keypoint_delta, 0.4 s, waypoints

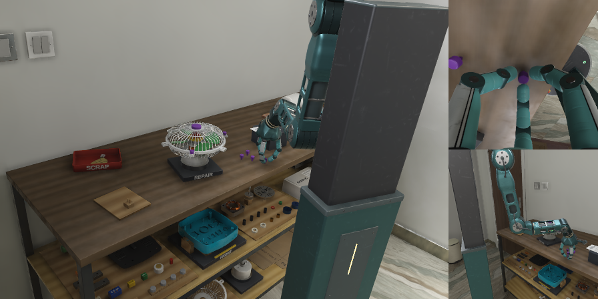R 216 684 1350, 0 100 0, 53 0 -85, 20, tips 0 -18 153, 16 9 153, -16 9 153. Base. Camera 1530, 3 44 90, 100 -7 0

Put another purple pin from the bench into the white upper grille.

R500500500511500483489500517t500505499i496497499m509495500 B500500500
